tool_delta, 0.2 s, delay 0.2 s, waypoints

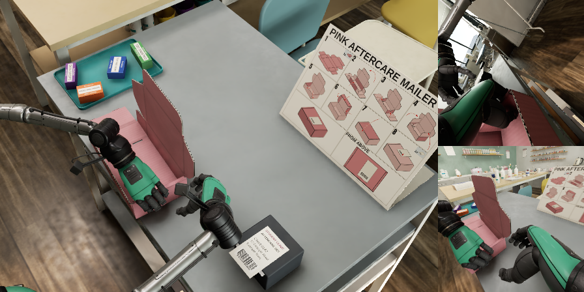R -72 946 612, -58 77 29, 43 -2 90, 61, tips 15 9 124, 21 85 125, 4 85 125, -13 85 121, -27 88 110. L -173 1045 659, 30 95 9, -48 7 87, 4, tips 15 -36 124, 23 -54 125, 4 -54 125, -12 -54 121, -27 -56 109. Base. Camera 1895, 0 78 63, 100 0 0

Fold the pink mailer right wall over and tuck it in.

R508448495523461453501t500500500i500500500m500500500r500500500l500500500 L521498494498501498496t502474489i497514494m501508496r500503499l500500500 B500500500
